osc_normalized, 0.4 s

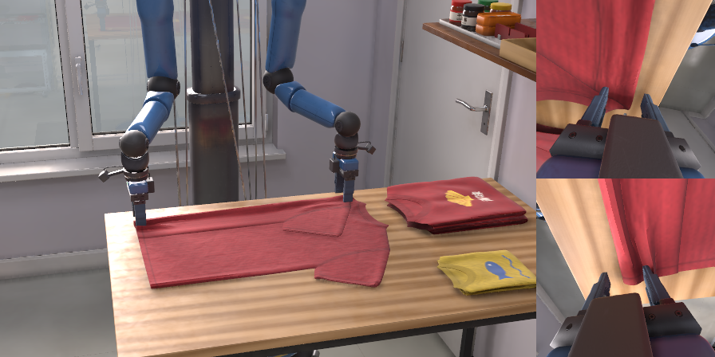R 291 -312 26, 0 1 -100, 100 -1 0, 60. L 295 308 28, 0 0 -100, -100 1 0, 60. Base. Camera 2189 -513 944, -88 27 -39, 29 96 1

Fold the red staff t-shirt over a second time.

[0.036, 0.002, 0.195, 0.000, 0.000, 0.000, -0.27, 0.036, 0.002, 0.195, 0.000, 0.000, 0.000, -0.27, 0.000, 0.000, 0.000]
